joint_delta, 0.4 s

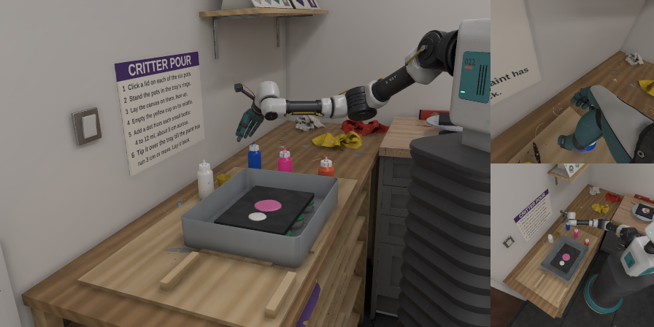R joints 11 56 77 14 -74 110, 433 -712 172, 47 -11 -88, -28 -96 -3, 72, tips 15 4 124, 21 91 125, 4 90 125, -13 91 121, -27 91 109. Torso joints 445. Base. Camera 847 756 568, -27 -91 -32, -95 30 -4

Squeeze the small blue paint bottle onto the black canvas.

R327546626519406696501t500500500m500501500r500500500l500502500 B500500500
